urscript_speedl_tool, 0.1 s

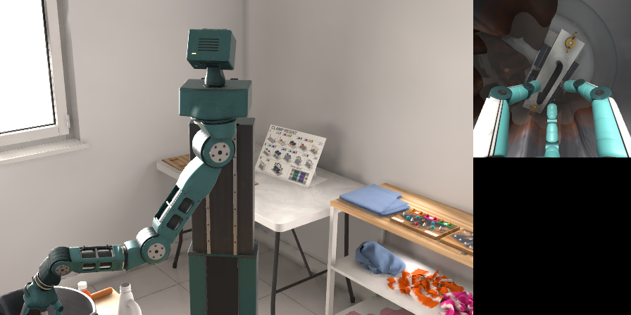R -570 1064 1567, -1 100 0, 100 1 -9, 45, tips 0 -31 152, 27 15 153, -27 15 152. Base. Camera 1288, 0 32 95, 100 0 0

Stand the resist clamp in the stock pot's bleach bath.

speedl(in_tool([0.003, -0.001, -0.222, 0.00, 0.00, 0.00]), a=5)
rq_move(178)
set_thumb([0.000, 0.000, 0.000])
set_index([0.000, 0.000, 0.000])
set_middle([0.000, 0.000, 0.000])
set_base([0.000, 0.000, 0.00])
